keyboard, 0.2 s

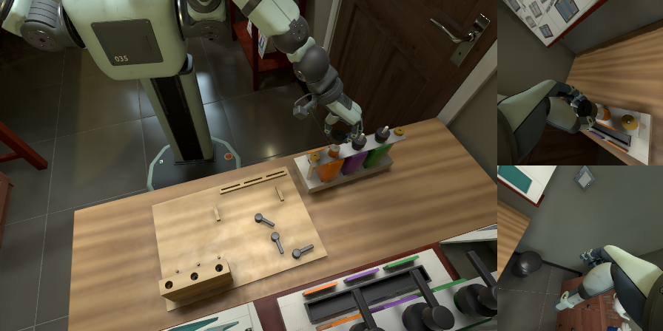R -629 297 292, 1 100 -1, -22 0 -98, 81, tips 13 -10 103, 18 89 104, 3 90 105, -11 90 102. L 200 542 427, 0 100 0, -95 0 31, 28, tips 13 -19 104, 20 -59 106, 5 -59 105, -8 -36 46. Base. Camera 1536, -3 84 54, 100 3 0

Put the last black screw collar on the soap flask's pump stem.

L> d2 f2 w1 x15
